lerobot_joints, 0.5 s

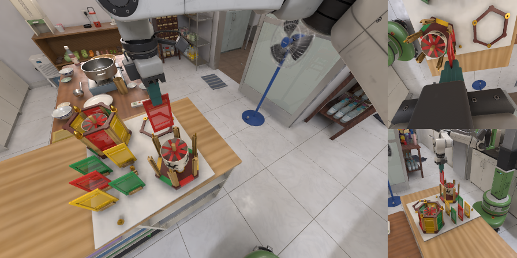R joints 37 104 -85 111 105 -89 -16, 823 106 1164, 0 1 -100, 100 2 0, 4. Torso joints 487. Base. Camera 508 158 1402, 54 -31 -78, -49 -87 0
{"j1.pos": 37.0, "j2.pos": 104.2, "j3.pos": -85.0, "j4.pos": 111.2, "j5.pos": 105.1, "j6.pos": -89.1, "j7.pos": -16.4, "grip.pos": 4, "t1.pos": 487.4, "forward.pos": 0.0, "left.pos": 0.0, "turn_left.pos": 0.0}

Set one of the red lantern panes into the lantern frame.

{"j1.pos": 36.8, "j2.pos": 101.9, "j3.pos": -87.2, "j4.pos": 111.8, "j5.pos": 102.2, "j6.pos": -87.8, "j7.pos": -16.0, "grip.pos": 0, "t1.pos": 487.4, "forward.pos": -0.2, "left.pos": 0.1, "turn_left.pos": 0.0}
